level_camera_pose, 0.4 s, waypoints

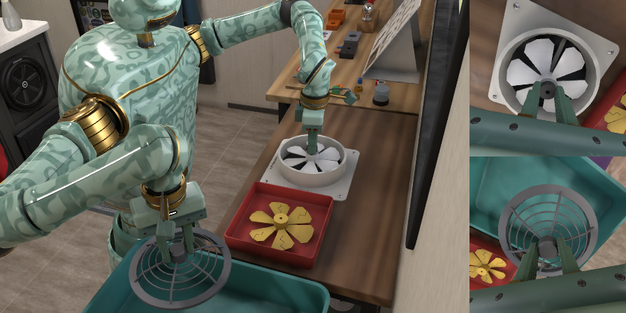R -137 562 512, 1 100 0, -93 0 -37, 31. L 156 642 917, 0 100 -1, -22 -1 -97, 23. Base. Camera 714, -4 58 81, 100 7 0
R466640378501600500407500463031 L539660479500600499478499403023 B500500500

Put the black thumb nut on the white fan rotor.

R466640378501600500407500463000 L539661479499600500409499458001
